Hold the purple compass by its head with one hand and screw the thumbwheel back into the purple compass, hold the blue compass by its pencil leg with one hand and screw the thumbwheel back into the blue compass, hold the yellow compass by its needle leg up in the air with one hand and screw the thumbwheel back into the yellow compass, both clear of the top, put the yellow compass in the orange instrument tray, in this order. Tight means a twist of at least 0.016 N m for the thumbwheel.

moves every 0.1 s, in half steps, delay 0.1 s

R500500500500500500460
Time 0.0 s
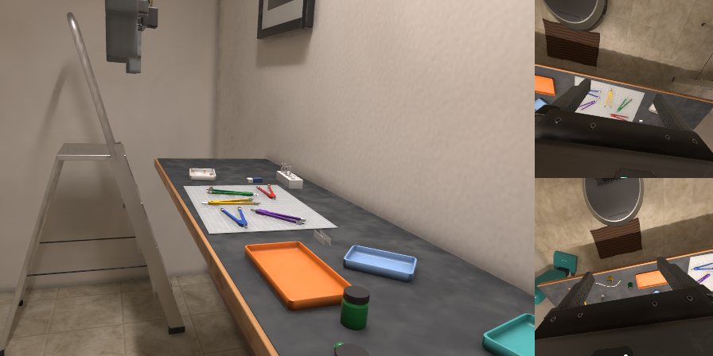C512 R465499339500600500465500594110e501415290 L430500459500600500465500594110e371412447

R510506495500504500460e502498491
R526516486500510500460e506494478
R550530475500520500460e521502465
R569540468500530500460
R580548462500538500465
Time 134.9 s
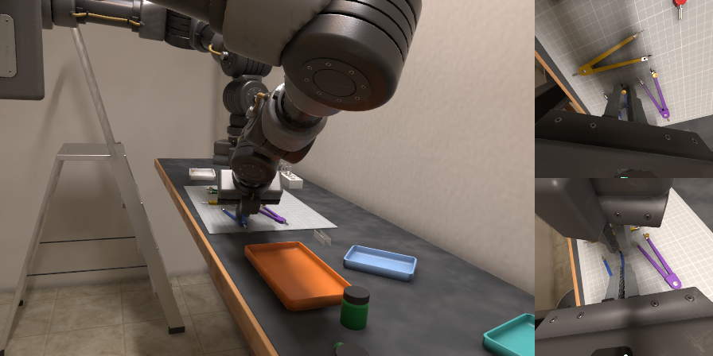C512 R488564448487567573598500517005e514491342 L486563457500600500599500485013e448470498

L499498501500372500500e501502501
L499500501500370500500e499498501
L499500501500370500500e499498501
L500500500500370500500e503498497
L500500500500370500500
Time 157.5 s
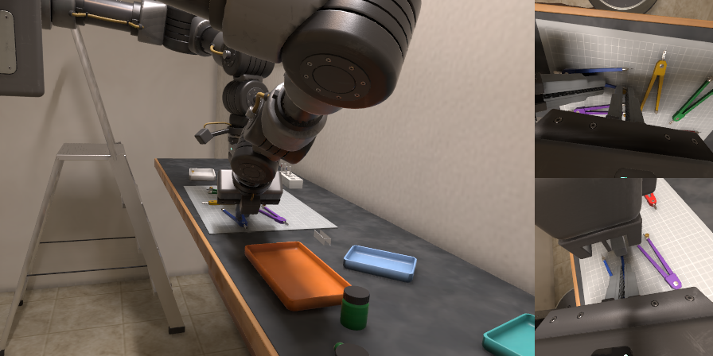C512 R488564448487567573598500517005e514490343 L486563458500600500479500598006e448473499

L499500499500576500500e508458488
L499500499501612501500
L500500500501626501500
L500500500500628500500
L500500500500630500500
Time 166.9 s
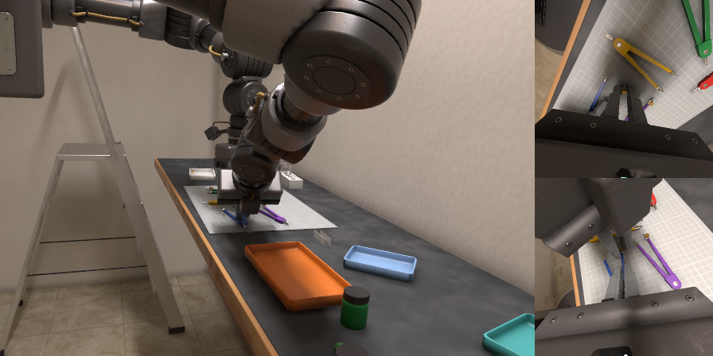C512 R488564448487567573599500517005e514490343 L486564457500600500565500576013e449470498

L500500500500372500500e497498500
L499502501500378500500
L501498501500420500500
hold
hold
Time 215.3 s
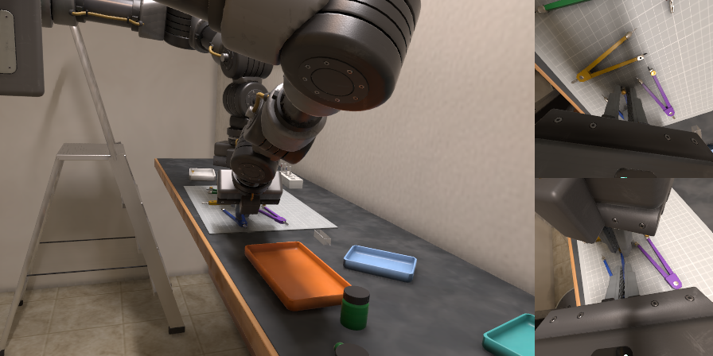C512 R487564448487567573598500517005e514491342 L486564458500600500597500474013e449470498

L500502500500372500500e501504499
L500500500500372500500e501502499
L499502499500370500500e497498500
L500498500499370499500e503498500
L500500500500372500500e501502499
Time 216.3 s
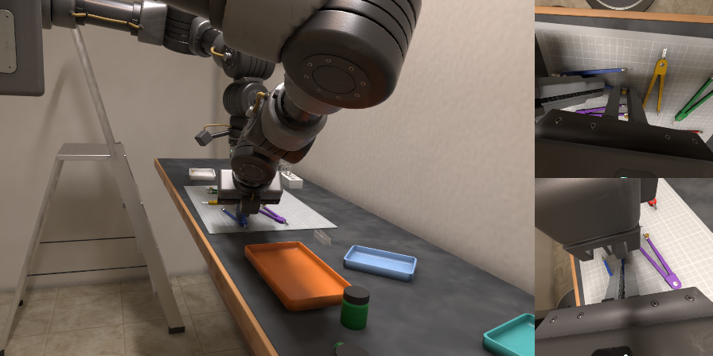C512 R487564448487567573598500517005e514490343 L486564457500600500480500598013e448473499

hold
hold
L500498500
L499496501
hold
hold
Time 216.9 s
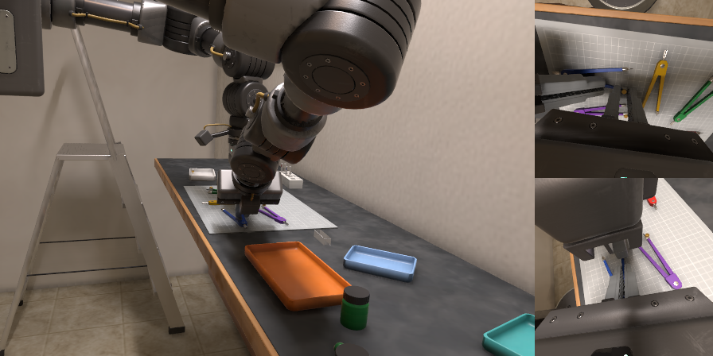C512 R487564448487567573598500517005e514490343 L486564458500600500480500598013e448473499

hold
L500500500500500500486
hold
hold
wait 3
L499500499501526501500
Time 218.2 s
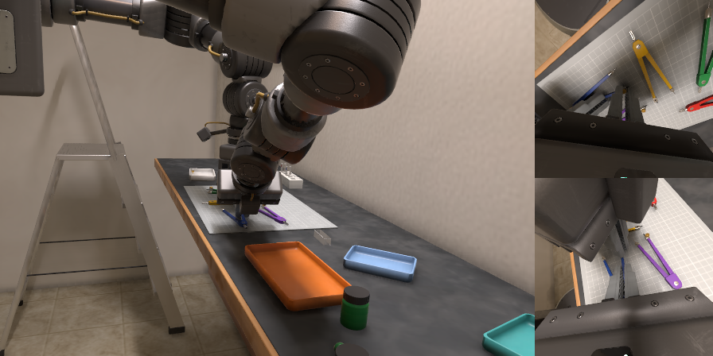C512 R487564448487567573598500517005e514490342 L486564457500600500554500584006e449469498

L500500500500630500500
L500500500500630500500
L500498500500628500500
L500500500501628499500e502478489
L500500500501630499500e501492496
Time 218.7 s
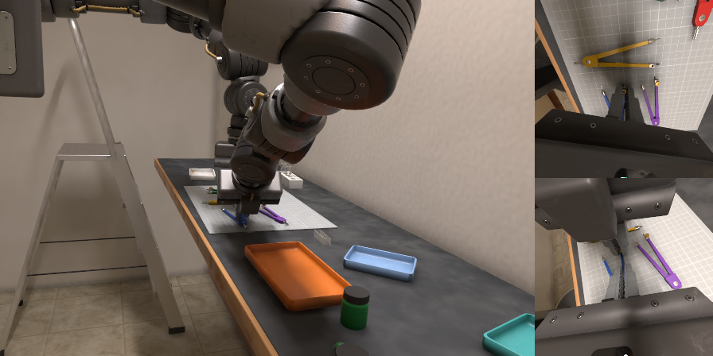C512 R488564448488567573599500517005e514490342 L486564457500600500599500489006e450460494

L500500500500630500500e500500500
L501500501500628500500e500502500
L501500501500630500500e500500503
L501500501501630499500e500500503
L500500500500628500500e500500503
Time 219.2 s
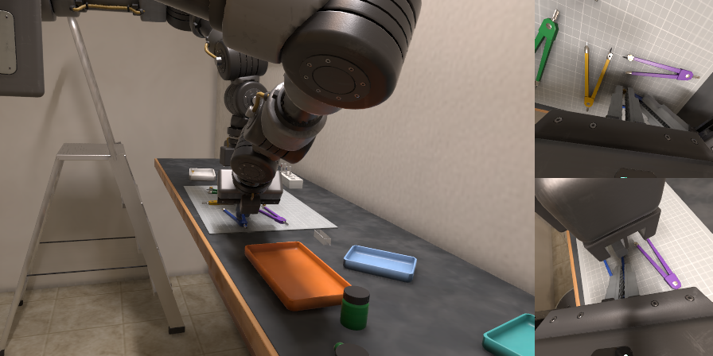C512 R488564448488567573599500517005e514490342 L486564457500600500533500406006e450459493

L500500500500604500500e500502503
L500500500500556500500
hold
hold
hold
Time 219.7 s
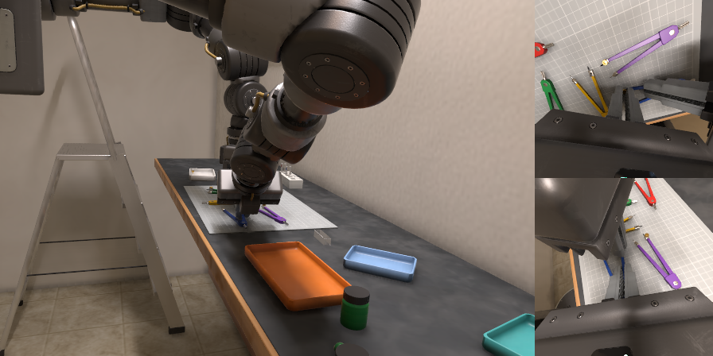C512 R488564448488567573599500517005e514490343 L486564457500600500476500403006e450459493

L500500500499500499510
L500500500499500499507
L500500500500500500500
hold
L500500500500474500500
L500500500500426500500
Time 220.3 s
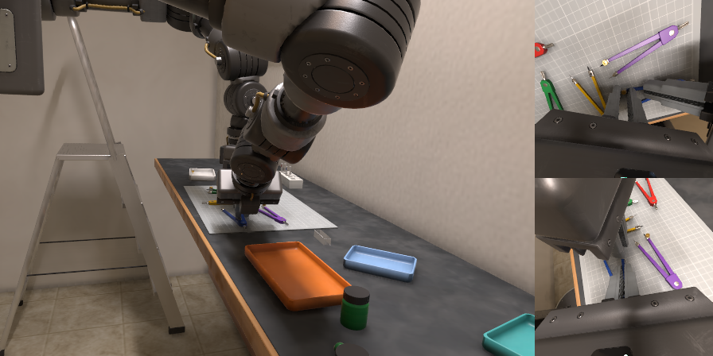C512 R487564448487567573598500517005e514490343 L486564457500600500476500403013e450460493

L500500500500390500500
L500500500500376500500
L500500500500372500500
L499502499500372500500
L499502499500372500500e497522506
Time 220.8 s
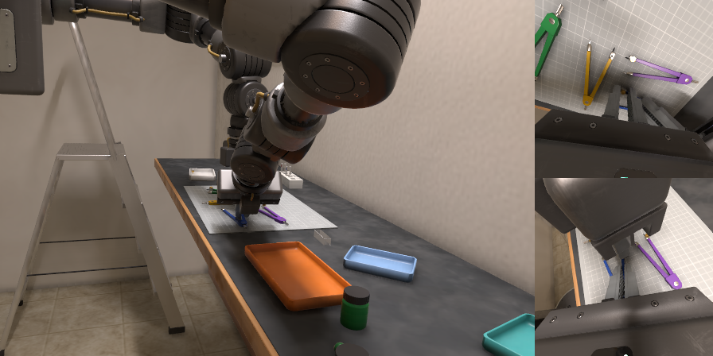C512 R487564448487567573598500517005e514490343 L486564457500600500558500419013e449467497

L500502500500374500500e497508503
L501500501500374500500e501500499
L500500500500372500500e499506501
L500500500500370500500e500504500
L499502501500372500500e503498497
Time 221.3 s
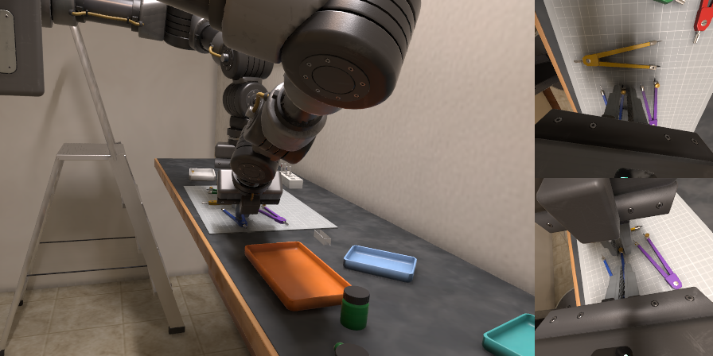C512 R487564448487567573598500517005e514490343 L486564457500600500599500516013e448470498

L499500501500372500500e501498499
L500500500500374500500e501502499
L500500500500372500500e500510500
L500500500500372500500e500506500
L500500500500398500500e497500500
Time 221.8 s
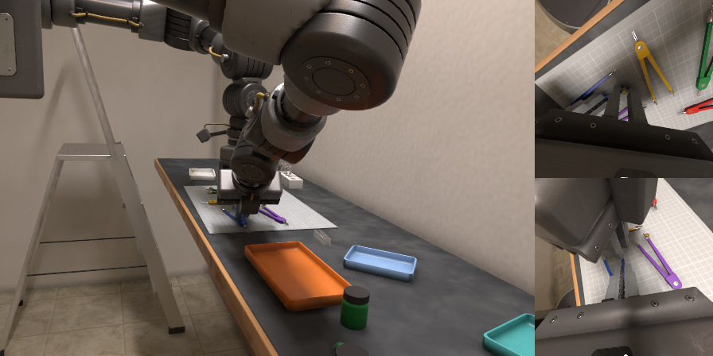C512 R487564448487567573598500517005e514491342 L486564457500600501530499595013e449471498

L500500500499446499500
hold
L497502500500498500500
hold
hold
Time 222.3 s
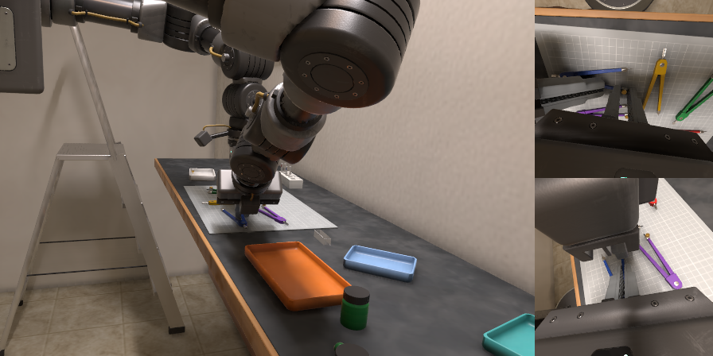C512 R487564448487567573598500517005e514490343 L486564457500600500484500599013e448472498

L500498500
L500496500
hold
hold
hold
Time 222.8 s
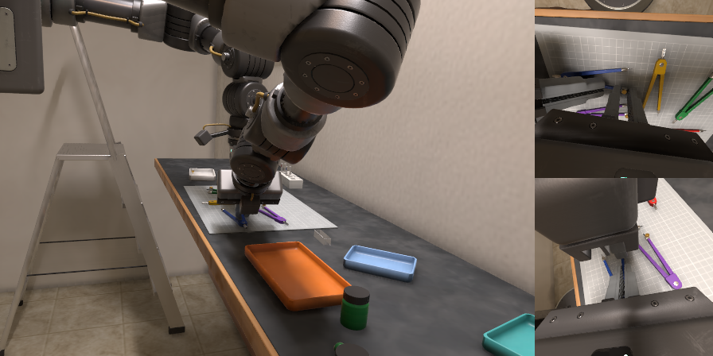C512 R487564448487567573598500517005e514490343 L486564457500600500484500599013e448471498

L500500500500500500486
hold
hold
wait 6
L500500500500508500500
L500500500500546500500
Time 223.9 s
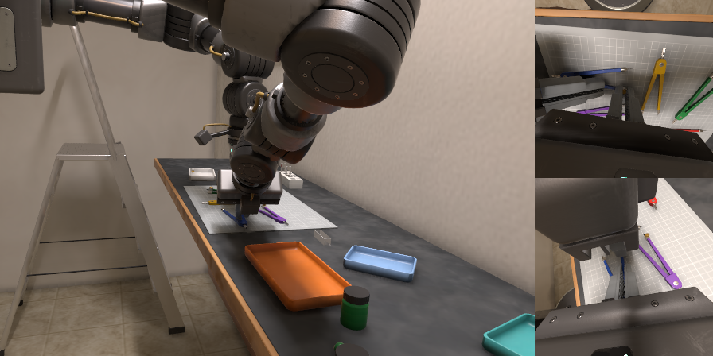C512 R487564448487567573598500517005e514490343 L486564457500600500484500599006e448471498

L500500500500586500500
L500500500500610500500e507466490
L500500500500616500500
L499500501500620500500
L499500501501618501500
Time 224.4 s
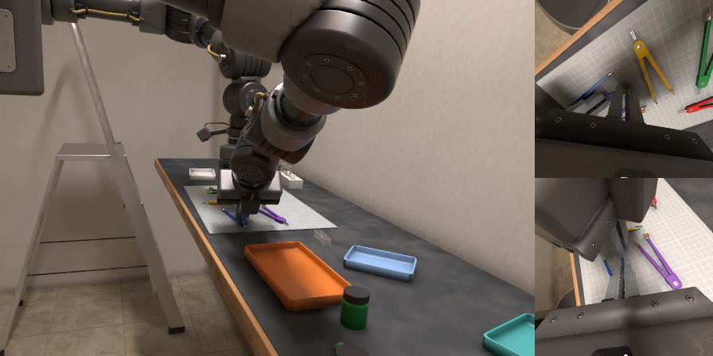C512 R487564448488567573599500517005e514490343 L486564457500600500552500586006e449466497

L499500501501618501500
L500500500500618500500
L500500500500618500500e502482489
L500500500501618499500e501494493
L499500501501618499500e500498497
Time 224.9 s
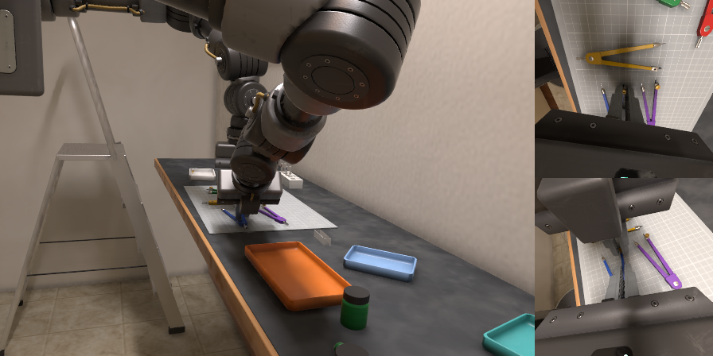C512 R487564448487567573599500517005e514490343 L486564457500600500600500500006e450460493

L499500501500618500500e500496500
L500500500500618500500e500500503
L500500500500616500500e500500500
L500500500500618500500e500500500
L500500500500620500500e499504504
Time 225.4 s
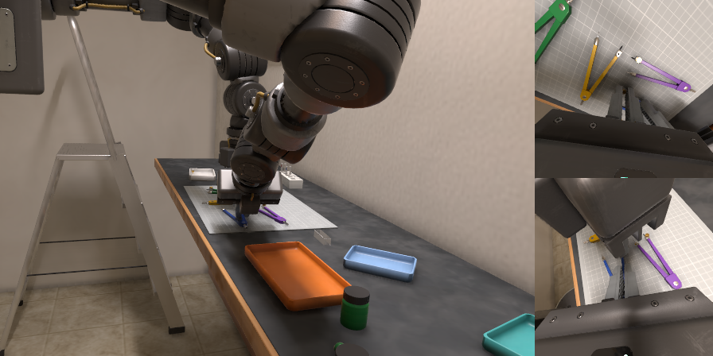C512 R487564448487567573599500517005e514490343 L486564457500600500553500415007e450459493

L500500500500618500500
L500500500500618500500e500498500
L500500500500618500500e500504500
L500500500500610500500
L499500501500574500500
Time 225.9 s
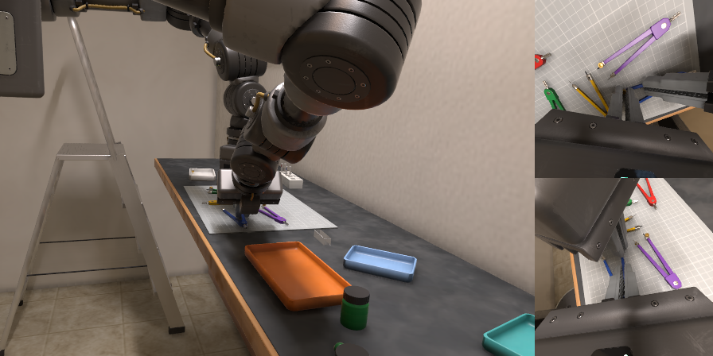C512 R487564448487567573599500517005e514490342 L486564457500600500455500411007e450459493

hold
hold
hold
L500500500500500500510
L500500500500500500504
hold
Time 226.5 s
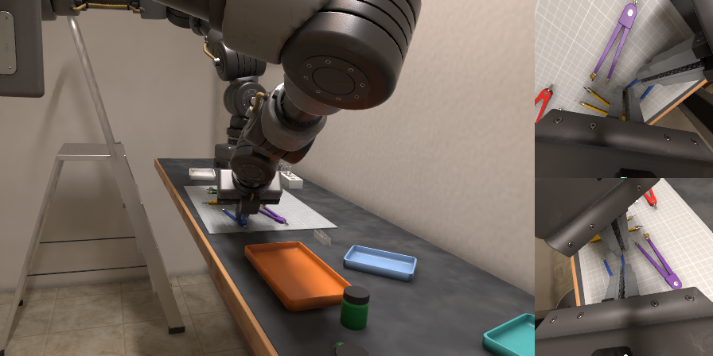C512 R487564448487567573599500517005e514490343 L486564457500600500429500430006e450458492

hold
L500496500
L500482500500498500500
L499466504500492500500
L491458522500470500500
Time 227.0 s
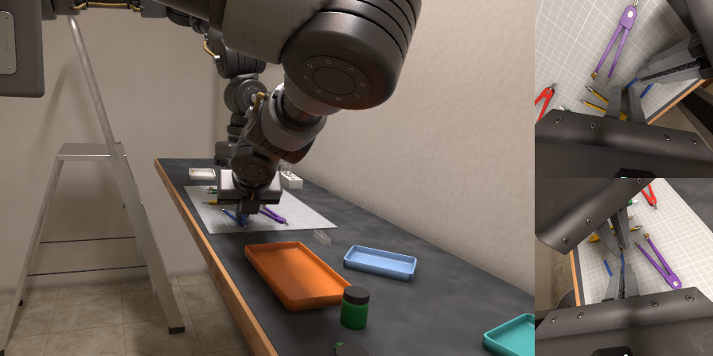C512 R487564448487567573598500517005e514490343 L486562458500600500429500429011e450457493

L483460543500444500500
L474476565500422500500
L469490577500410500500
L467498578499404501500
L470500572499402501500
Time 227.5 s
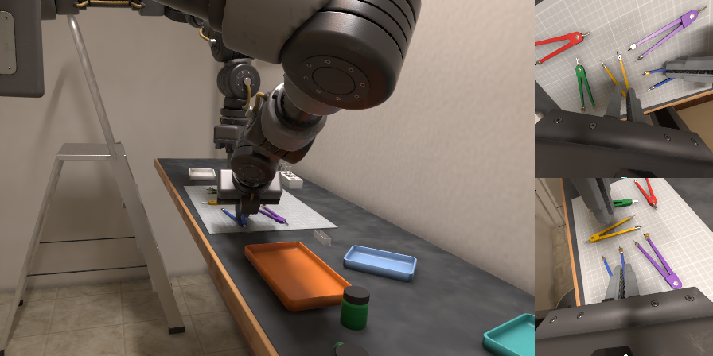C512 R487564448487567573598500517005e514490343 L480555471500600500480500402011e445454507

L471500568500400500500
L471500568500398500500
L473500567500398500500
L474500565500400500500
L474502562500398500500e462512549
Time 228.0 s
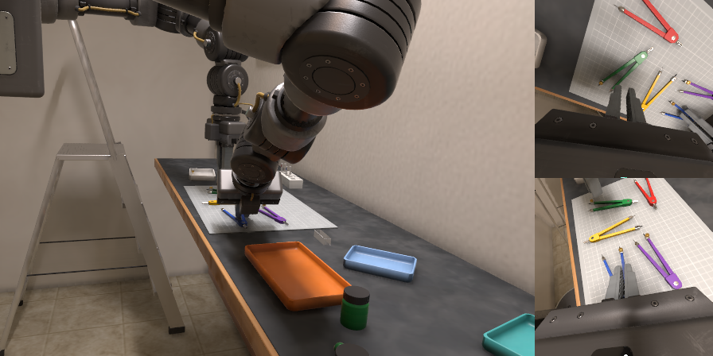C512 R487564448487567573598500517005e514490343 L473555488501600500562499421011e435459525

L475500564501398501500
L474500562499398501500
L474500562500398500500e458502543
L474500562500398500500e460492539
L475498564500398500500e458494538
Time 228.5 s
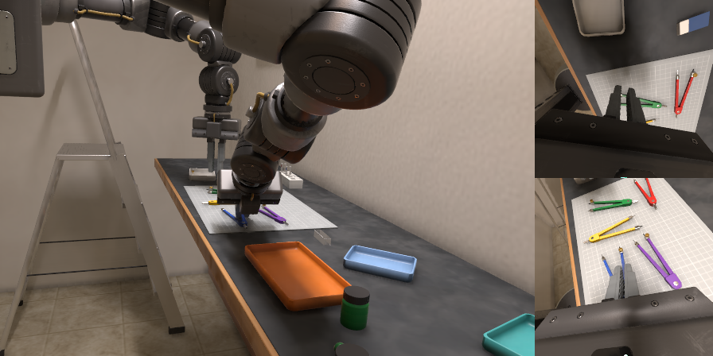C512 R487564448487567573598500517005e514490343 L467555504500600500600500498011e424461537

L474500565500400500500e454506539
L473500567500400500500e451508540
L471502568499400501500e455500532
L473500569500400500500e454490534
L471498574500400500500
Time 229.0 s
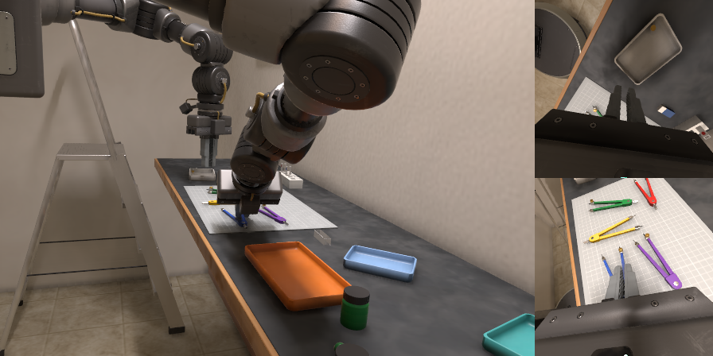C512 R487564448487567573598500517005e514490342 L460555520500600500565500576011e413461546

L470498575500404500500
L470504572500414500500
L473510567500426500500
L479514551500446500500
L486514533500464500500
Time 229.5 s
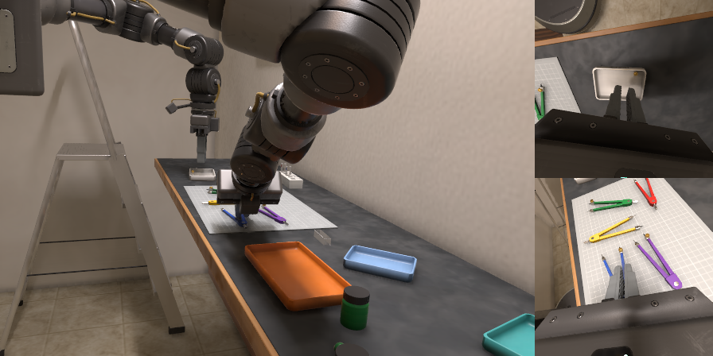C512 R487564448487567573598500517005e514490343 L453556538500600500496500600011e400463554

L492510517501480501500
L497506506
hold
L500500500
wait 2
R500500500500500500510 L499506499499500499500
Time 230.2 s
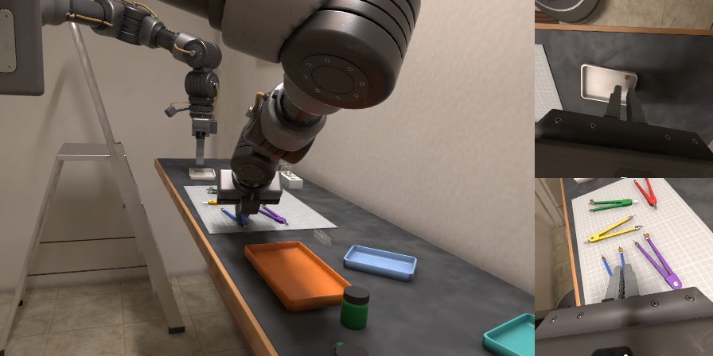C512 R487564448487567573598500517005e514490343 L451558541500600500484500599011e398465555

R500500500500500500508 L499514499e501500501
L499522499e506506500
R500498500 L501524499
R499484501497504500500 L500522500
R497470506493512499500 L500518500
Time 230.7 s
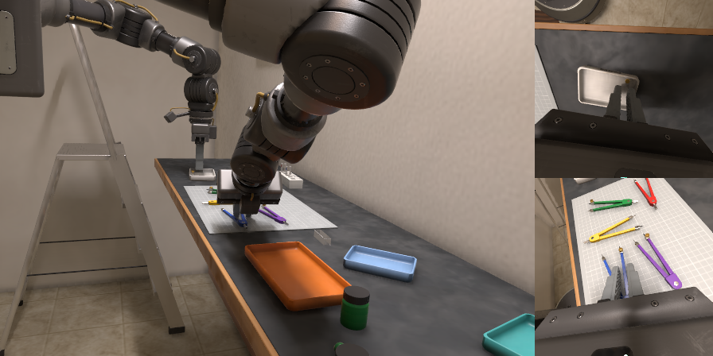C512 R487564448487567573599500517013e514490343 L451563541500600500484500599011e398467555

R494472522482528500500
R491480535470544500500
R490488542463552502500
R491490543462556504500e498418691
R492490541461558508500e477416697
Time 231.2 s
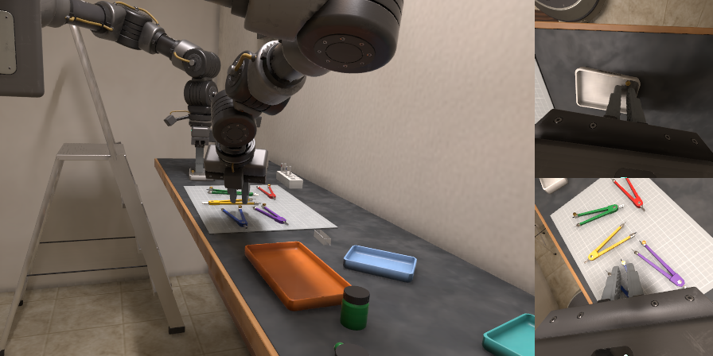C512 R485559454507581558599502486013e517482361 L451564541500600500484500599011e398468555

R495490539461560511500e456428681
R493490534463562515500
R493492534463562518500
R492492536466560523500
R489492539469558526500e448480588
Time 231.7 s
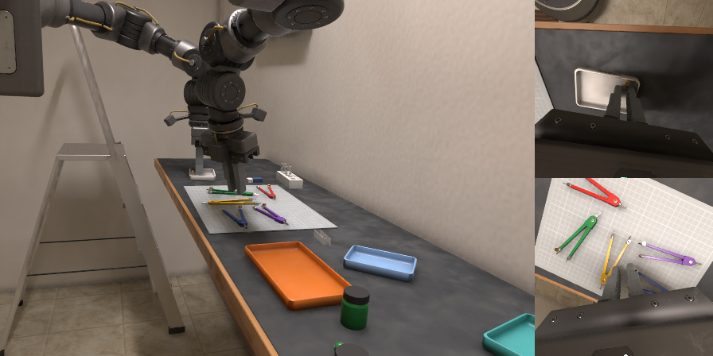C512 R484557464517596523579501439013e507467401 L451564541500600500484500599011e398468555

R489492539474552525500e452476572
R489492536481546524500e456476558 Le500498500
R493494529487534518500e468482541
R495496520492522512500e479492527
R499496513497512506500e488494513
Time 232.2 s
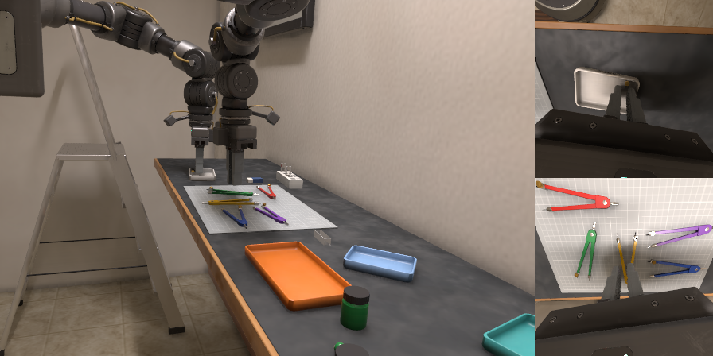C512 R481555473502600501550500413013e496462417 L451564541500600500484500599011e398468555

hold
R499500501499502501500
hold
R500500500500500500500
hold
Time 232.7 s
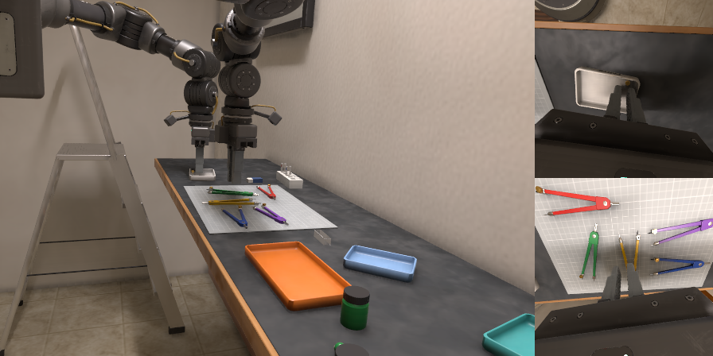C512 R481555474500600500546500411013e494462420 L451564541500600500484500599011e398468555

hold
hold
R500512497
R500524497500498500500
R501534499 L497502500
R503538500500498500500
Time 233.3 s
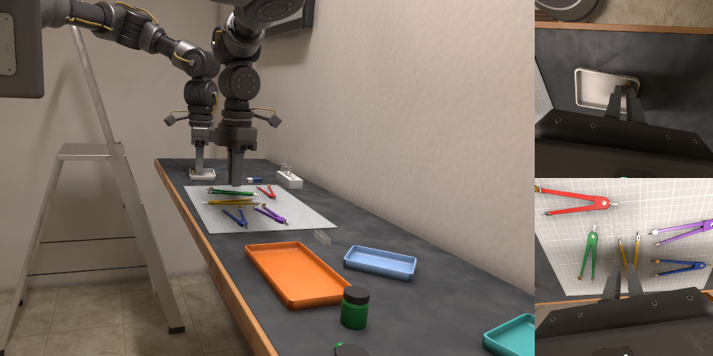C512 R481557473500600500547500412013e494463419 L451564541500600500484500599011e398468555

R501536499 L494500500
R500530500 L494498500
R500522500 L493498499
R499518499 L494500497
L494500497
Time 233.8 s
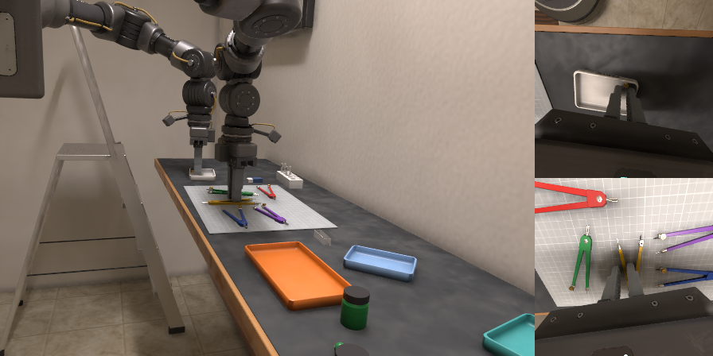C512 R481565473500600500548500412013e493469420 L450565541500600500484500599011e397468555

L494500500
L494500500
hold
L499500499
L499500499
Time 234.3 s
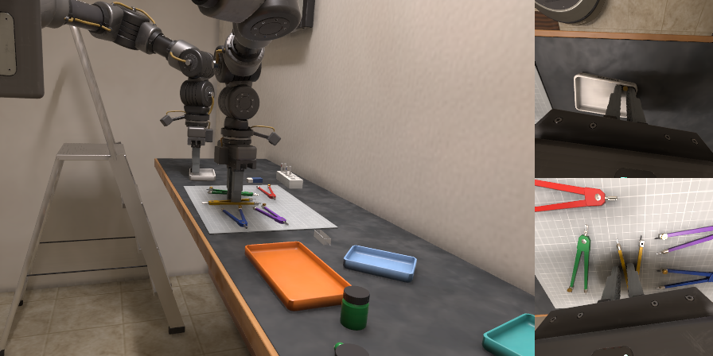C512 R481566473500600500548500412013e493469420 L449565541500600500484500599011e396468556

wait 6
R500500500
hold
hold
R500500500500500500487 L500500500500500500489
hold
hold
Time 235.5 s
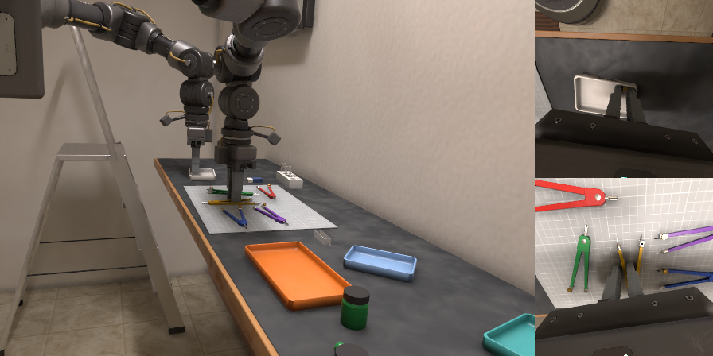C512 R481566473500600500548500412006e493469420 L448565541500600500484500599011e396468556

R501500499
hold
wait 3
R500486500500496500500
R504472498500492500500
R521468492500474500500
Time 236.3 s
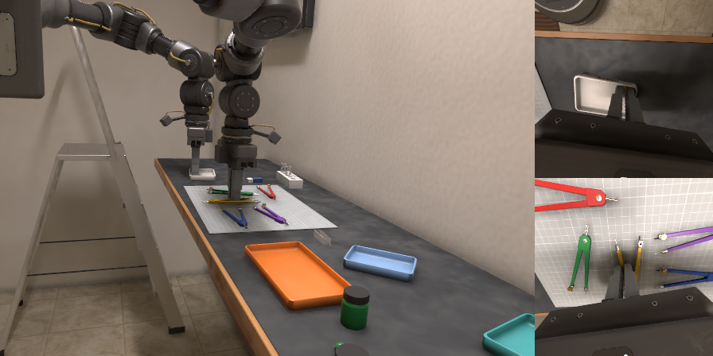C512 R481565473500600500549500413005e493469420 L448565541500600500484500599006e396468556

R539478487500456500500
R553488483500442500500
R554496481500434500500
R554498481500432500500
R550500483500430500500
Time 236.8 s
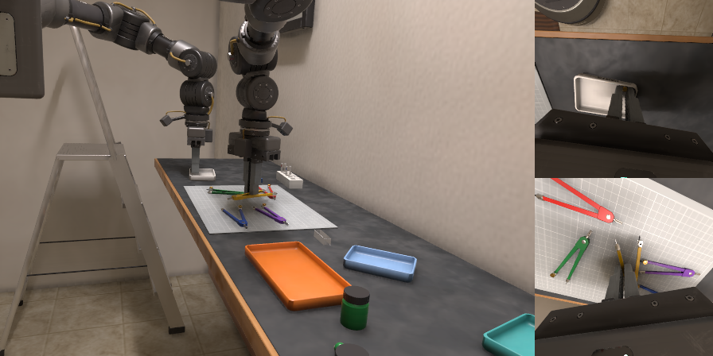C512 R492561470500600500581500442005e497462416 L448565541500600500484500599006e396468556

R549500485500432500500
R550498483500434500500
R549498482500440500500
R544500483501446499500
R538508488501456499500e509504490
